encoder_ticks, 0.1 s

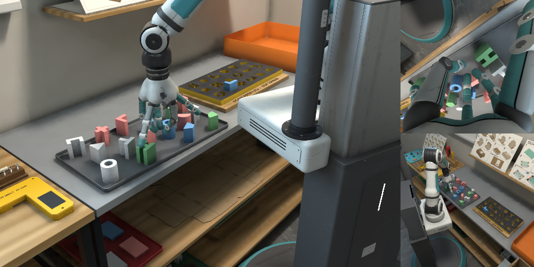R joints -62 17 121 0 42 38, 268 391 875, 0 0 -100, 91 41 0, 18, tips 0 -17 147, 113 -37 129, 10 14 146, -10 14 147, -113 -37 129. Torso joints 604. Base. Camera -677 764 1410, 78 -41 -48, -47 -88 -2
1343,2238,3422,2049,2530,2478,18,0,-17,147,113,-37,129,10,14,146,-10,14,147,-113,-37,129,604,0,0,2048

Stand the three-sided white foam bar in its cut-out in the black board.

1336,2310,3304,2049,2576,2397,18,0,-18,146,113,-36,129,11,14,147,-11,13,147,-113,-36,129,604,0,0,2048
